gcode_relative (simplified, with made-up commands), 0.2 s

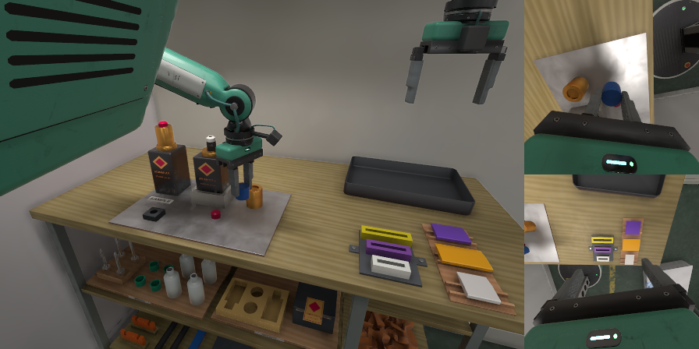R 462 -518 1141, 0 0 -100, 0 -100 0, 110. L 494 -119 912, 0 0 -100, -83 55 0, 35. Base. Camera -83 -240 1223, 90 11 -42, 12 -99 -1

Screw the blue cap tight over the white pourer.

T2 G91 G1 X24.7 Y20.9 Z34.5 A0.2 B0.4 C6.8 S29.5
